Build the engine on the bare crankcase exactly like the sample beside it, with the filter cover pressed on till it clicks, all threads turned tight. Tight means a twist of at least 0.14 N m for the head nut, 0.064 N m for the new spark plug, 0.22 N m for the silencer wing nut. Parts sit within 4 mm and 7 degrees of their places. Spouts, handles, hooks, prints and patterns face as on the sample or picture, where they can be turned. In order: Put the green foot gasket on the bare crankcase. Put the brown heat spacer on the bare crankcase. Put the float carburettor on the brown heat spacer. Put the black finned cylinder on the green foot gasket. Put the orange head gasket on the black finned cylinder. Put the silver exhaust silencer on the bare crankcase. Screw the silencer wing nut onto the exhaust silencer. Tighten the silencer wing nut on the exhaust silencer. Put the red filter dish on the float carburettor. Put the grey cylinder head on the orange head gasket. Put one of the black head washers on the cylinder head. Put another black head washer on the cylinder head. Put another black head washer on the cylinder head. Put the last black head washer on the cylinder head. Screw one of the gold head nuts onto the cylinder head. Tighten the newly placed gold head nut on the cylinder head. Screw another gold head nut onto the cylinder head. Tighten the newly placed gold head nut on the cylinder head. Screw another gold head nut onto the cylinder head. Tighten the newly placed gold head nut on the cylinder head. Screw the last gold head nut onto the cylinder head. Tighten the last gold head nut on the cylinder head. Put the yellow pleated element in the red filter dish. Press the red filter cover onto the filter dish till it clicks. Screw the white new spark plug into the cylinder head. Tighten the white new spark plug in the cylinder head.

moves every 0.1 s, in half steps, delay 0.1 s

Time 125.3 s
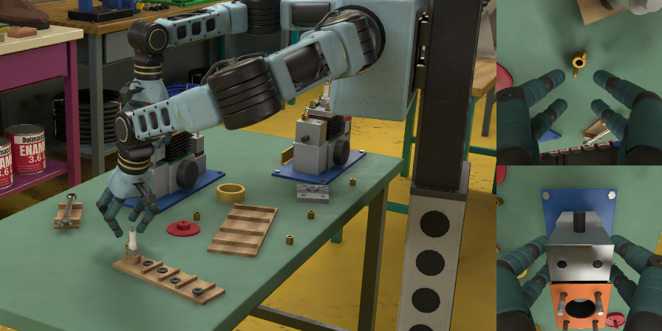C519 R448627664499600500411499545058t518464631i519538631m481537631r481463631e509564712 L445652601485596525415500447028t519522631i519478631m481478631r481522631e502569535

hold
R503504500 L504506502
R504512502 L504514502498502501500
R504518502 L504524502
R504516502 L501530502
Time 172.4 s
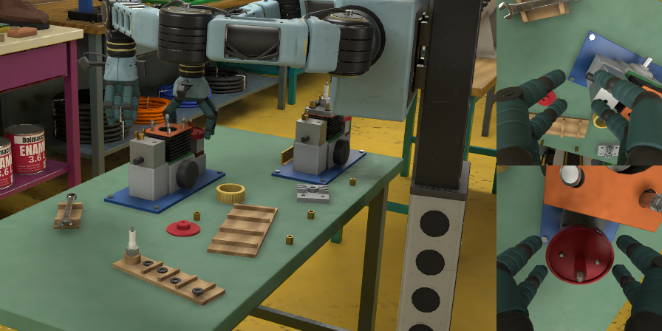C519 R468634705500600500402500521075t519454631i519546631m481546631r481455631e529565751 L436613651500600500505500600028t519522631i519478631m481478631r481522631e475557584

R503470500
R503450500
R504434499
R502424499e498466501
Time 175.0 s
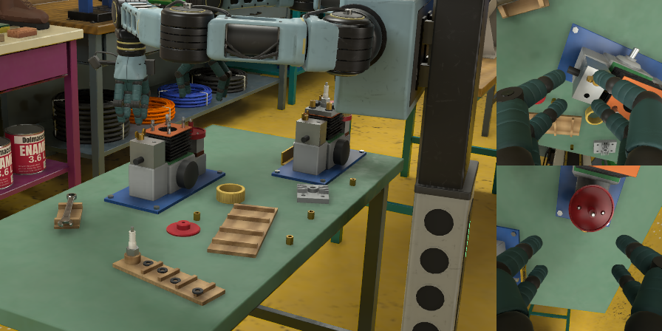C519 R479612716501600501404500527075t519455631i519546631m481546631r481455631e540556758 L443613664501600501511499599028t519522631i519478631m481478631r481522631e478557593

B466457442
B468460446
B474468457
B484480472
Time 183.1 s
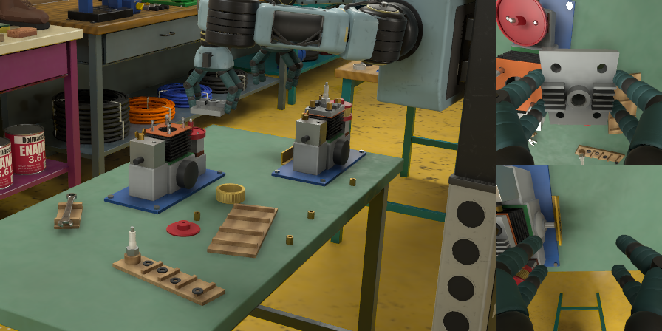C519 R519612749500600501411500545075t519455631i519546631m481546631r481455631e590556778 L480610682501600500594499466066t519540631i519459631m481458631r481540631e495553607

L391510504500516503500
L420538502500512503500
L453548500500508503500
L478544501
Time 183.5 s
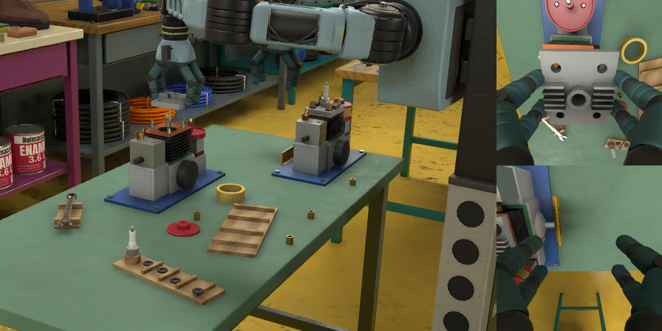C519 R519612749500600501411500545075t519455631i519546631m481546631r481455631e590556778 L459611684502600500590499456066t519540631i519459631m481458631r481540631e494555615

L494528499
hold
hold
hold
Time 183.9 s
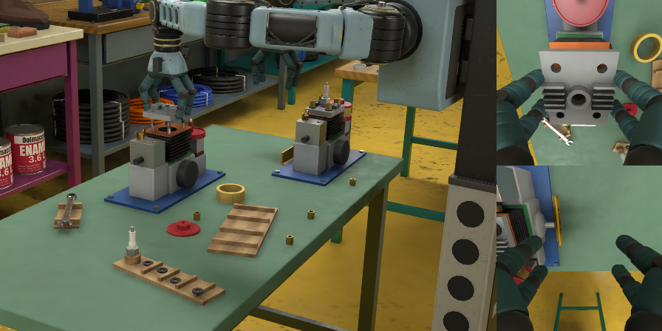C519 R519612749500600501411500545075t519455631i519546631m481546631r481455631e590556778 L457616684501600500589499455066t519540631i519459631m481458631r481540631e494556616

hold
hold
hold
L504496499
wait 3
L504502499
L506506498
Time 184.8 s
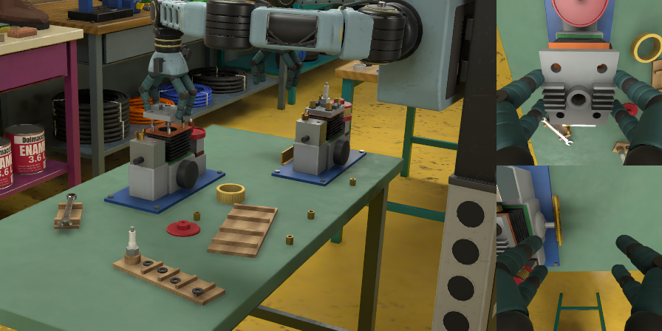C519 R519612749500600501411500545075t519455631i519546631m481546631r481455631e590556778 L457616684500600500589500455066t519540631i519459631m481458631r481540631e494556616

L506512498
L503512498
L502512499
L502512499
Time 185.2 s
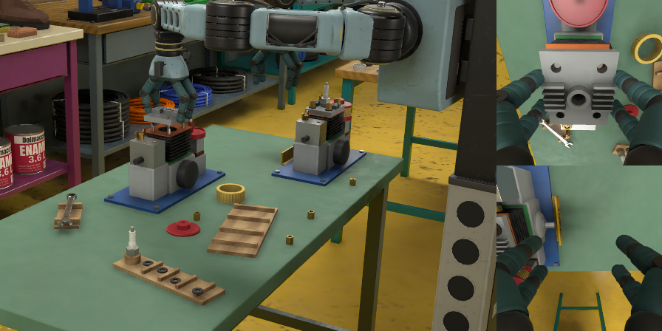C519 R519612749500600501411500545075t519455631i519546631m481546631r481455631e590556778 L457618683500600500589500455066t519540631i519459631m481458631r481540631e494557616

hold
L503502500500500503500
hold
hold
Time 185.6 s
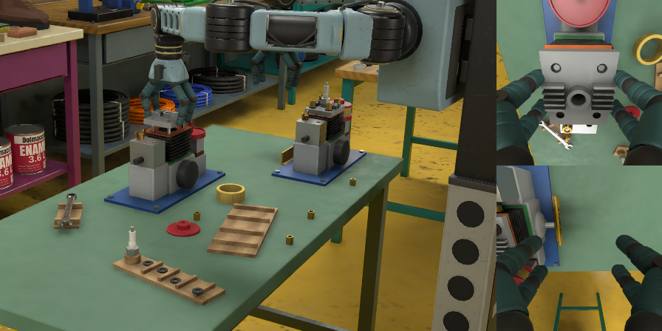C519 R519612749500600501411500545075t519455631i519546631m481546631r481455631e590556778 L457619684500600500589500455066t519540631i519459631m481458631r481540631e494558616

L503498498500500500500
hold
L503500498
L502506499
L502512499
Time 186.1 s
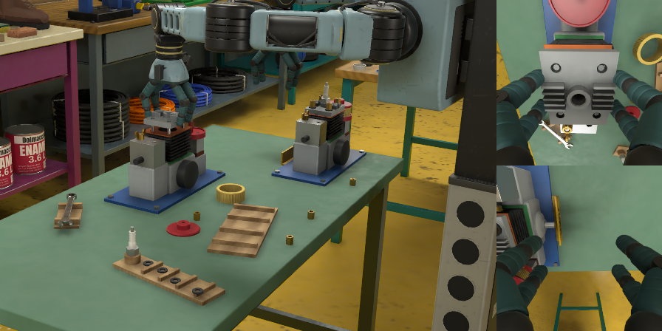C519 R519612749500600501411500545075t519455631i519546631m481546631r481455631e590556778 L457620683500600500589500455066t519540631i519459631m481458631r481540631e494558616

L503518500
L504516499
L504514499
L503510498
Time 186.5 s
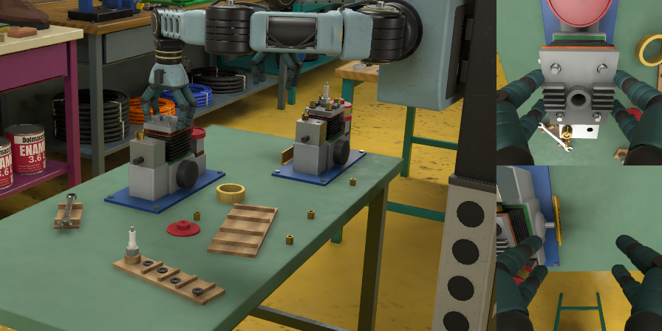C519 R519612749500600501411500545075t519455631i519546631m481546631r481455631e590556778 L457623683500600500589500455066t519540631i519459631m481458631r481540631e494559616

L502504499
hold
hold
L503500500t500484498i500525496m500524496r500477496
Lt500495500i500509500m500508500r500492500
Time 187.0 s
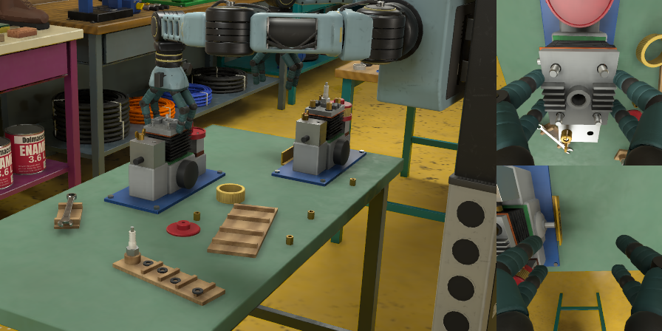C519 R519612749500600501411500545075t519455631i519546631m481546631r481455631e590556778 L457624684500600500589500455068t519542631i519457631m481457631r481542631e494560616

Lt500501500i500499500m500499500r500501500
Lt500503500i500497500m500497500r500503500
Lt500505500i500495500m500495500r500505500
Lt500507500i500494500m500494500r500507500
Lt500505500r500505500
Li500498500m500498500
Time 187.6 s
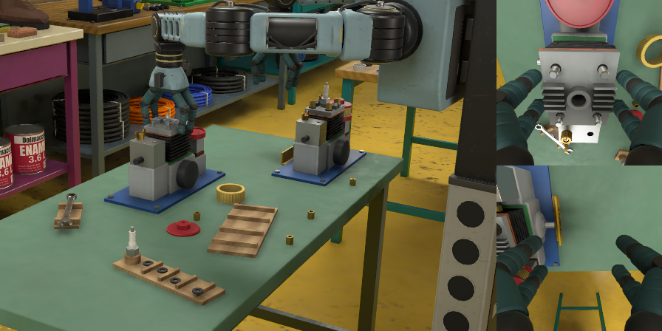C519 R519612749500600501411500545075t519455631i519546631m481546631r481455631e590556778 L457624684500600500589500455080t519548631i519452631m481452631r481547631e494560616

hold
L503492498
L502484499
L502468499
L502458499
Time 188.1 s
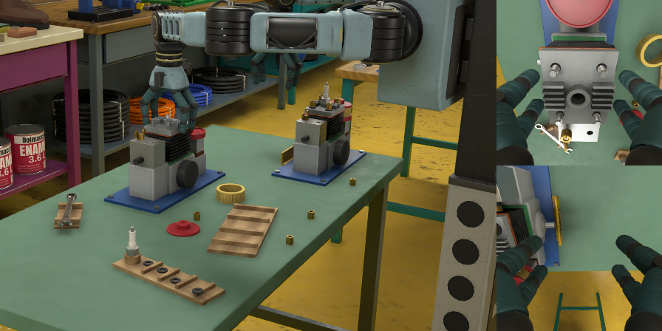C519 R519612749500600501411500545075t519455631i519546631m481546631r481455631e590556778 L457623683500600500589500455081t519548631i519451631m481451631r481548631e494559616

L502458499
L502466499
L503480500
hold
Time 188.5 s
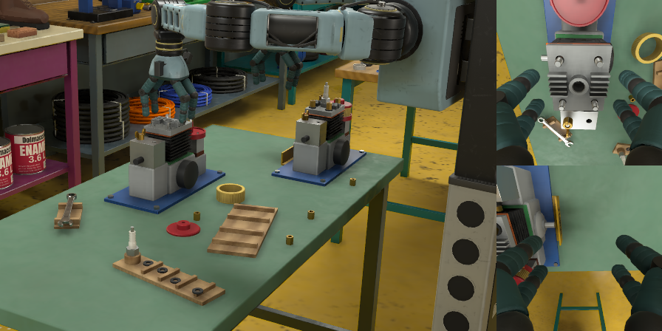C519 R519612749500600501411500545075t519455631i519546631m481546631r481455631e590556778 L457616683500600500589500455081t519548631i519451631m481451631r481548631e494557616

hold
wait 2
Lt500502500i500498500m500498500r500503500
Lt500508501i500492501m500492501r500509501
Lt500514500i500486500m500486500r500514500
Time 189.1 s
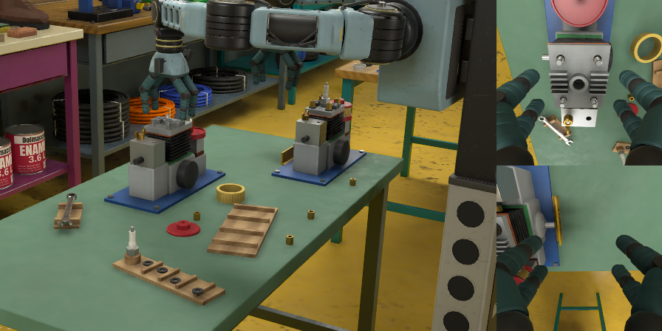C519 R519612749500600501411500545075t519455631i519546631m481546631r481455631e590556778 L457616684500600500589500455085t519551631i519450631m481449632r481551632e494557616

Lt500515500i500485500m500485500r500515500
Li500489499m500489499r500511499
hold
hold
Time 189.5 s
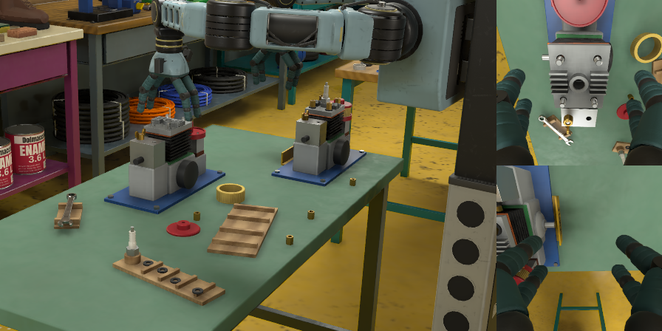C519 R519612749500600501411500545075t519455631i519546631m481546631r481455631e590556778 L457616684500600500589500455112t519565631i519435631m481435631r481565631e494557616

hold
L504488495500498500500t500494500i500506500m500506500r500494500
L504478485500496500500t500488500i500512500m500512500r500488500
L509472461500488500500i500512500r500488500
L515474432500482500500t500489500i500511500m500511500r500489500e508484437
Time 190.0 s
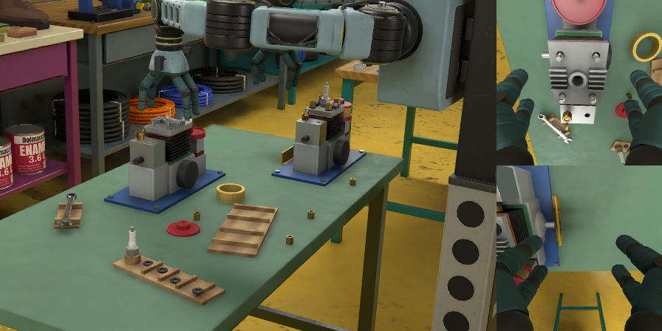C519 R519612749500600501411500545075t519455631i519546631m481546631r481455631e590556778 L457614682500600500590500456100t519558632i519442631m481442632r481559631e494556615

L521486400500472500500t500489500i500511500m500511500r500489500
L523498376500466500500t500489497i500511497m500511498r500489498
L526512364500462500500t500489491i500511492m500511493r500489493
L527518358499460498500t500486485i500513486m500512487r500488487
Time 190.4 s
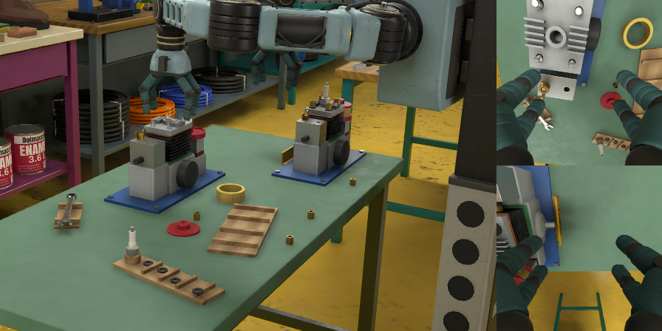C519 R519612749500600501411500545075t519455631i519546631m481546631r481455631e590556778 L460612663499600500596501474070t519543629i519456629m481456630r481544630e497555595

L528522355499460498500t500485484i500516483m500516483r500484483
L528524355499458498500t500488487i500513486m500514485r500486485
L528526355499458498500t500491491i500510490m500510489r500489489
L528526355499458498500t500492495i500508494m500508493r500492493
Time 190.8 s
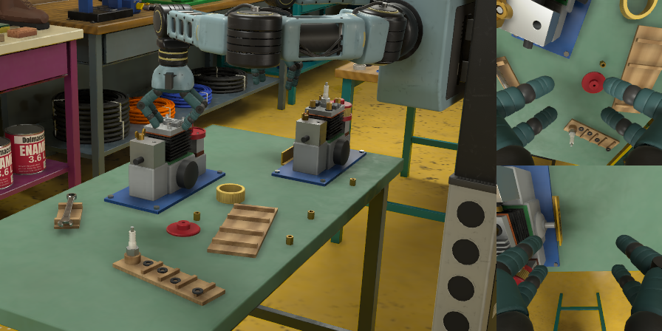C519 R519612749500600501411500545075t519455631i519546631m481546631r481455631e590556778 L464616639499600500600501497038t519527611i519472613m481472613r481528613e508558575

L529526354499460498500t500498498i500508496m500508496r500492496
L529526354499460498500t500496499i500502498m500502498r500498498
L528528355499460498500i500504499m500502499r500497499
L527530358499458498500t500498499i500502499m500502499r500498499
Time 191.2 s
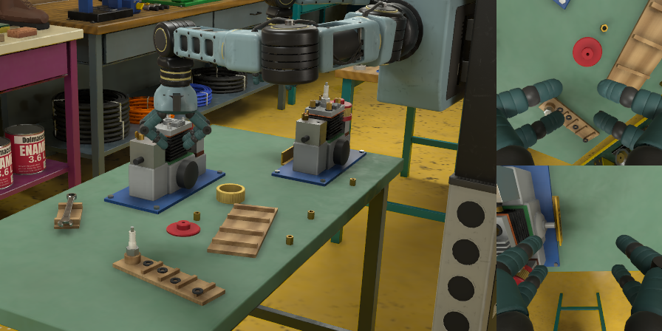C519 R519612749500600501411500545075t519455631i519546631m481546631r481455631e590556778 L468621614500600501598500521028t519522609i519478609m481477609r481523609e523560561

L527534358499460498500t500496497i500508496m500508496r500492496e590510453
L528536360497460500500t500498499i500503498m500504498r500497498e583510461
L527542361498460501500t500495498i500507496m500507496r500493496e579510469
L526548364498460501500t500501502i500497502m500498502r500502502e568508477
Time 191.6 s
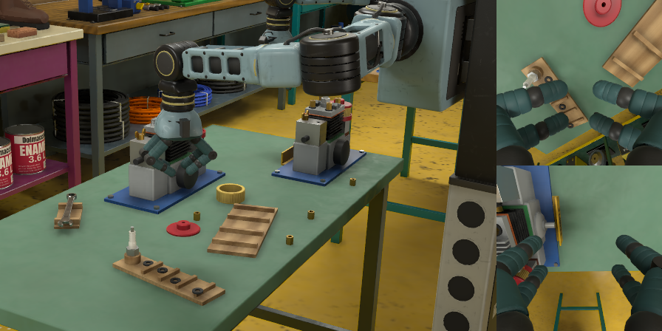C519 R519612749500600501411500545075t519455631i519546631m481546631r481455631e590556778 L472627591500600501590500543019t519518607i519483607m481482607r481517607e538561553

L525558369500462500500e555508484
L525568375499464498500i500496503
L524580385497468500500
L521588397497472500500
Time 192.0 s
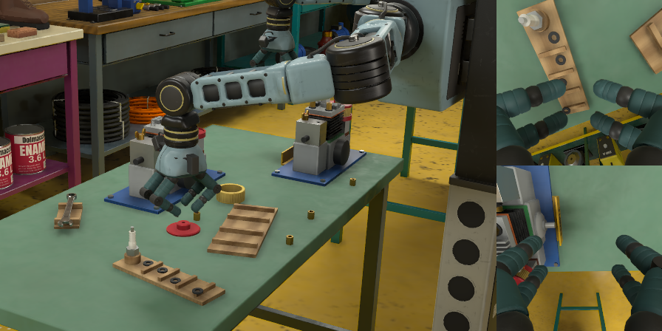C519 R519612749500600501411500545075t519455631i519546631m481546631r481455631e590556778 L475639569501600501579499561023t519520609i519480609m481480609r481519609e546562551

L517592423498478501500
L512588446498484501500e484510505
L506572471
L503552488
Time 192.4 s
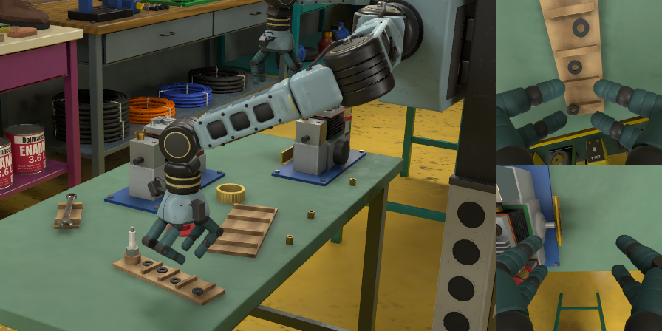C519 R519612749500600501411500545075t519455631i519546631m481546631r481455631e590556778 L477652559501600501572499569023t519520609i519480609m481480609r481520609e545563551

L503528498
hold
hold
hold
